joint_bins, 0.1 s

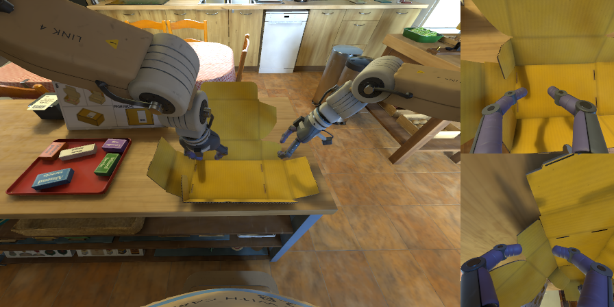R joints 97 33 -101 79 -55 18 -19, 510 -170 54, 15 48 -87, -94 33 3, 45, tips 0 -31 130, 0 30 131. L joints 122 1 -115 103 -61 3 -78, 432 63 99, 36 -4 -93, 0 -100 5, 34, tips 0 26 146, 0 -25 147. Torso joints 466. Base. Head 0 48. Camera 104 -2 483, 67 0 -75, 0 -100 0

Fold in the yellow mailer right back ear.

121 126 131 118 130 132 137 91 128 128 128 128 128 128 120 123 123 125 129 120 129 69 128 128 128 128 128 128 128 128 128 128 128 128
